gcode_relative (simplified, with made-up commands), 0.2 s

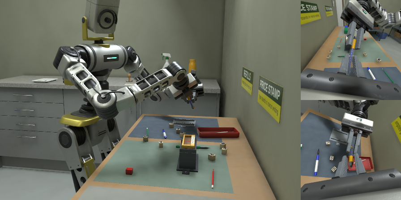R 470 66 1035, -4 79 -61, 71 45 54, 21. L 466 111 1013, 26 -93 -27, -96 -21 -20, 13. Base. Camera 885 -1071 1262, -46 87 -20, 88 47 0

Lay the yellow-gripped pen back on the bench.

T1 G91 G1 X-0.1 Y-0.4 Z-0.1 A-1.3 B-18.6 C15.1 S20.7
T2 G91 G1 X0.0 Y0.0 Z0.0 A0.0 B0.0 C0.0 S0.0
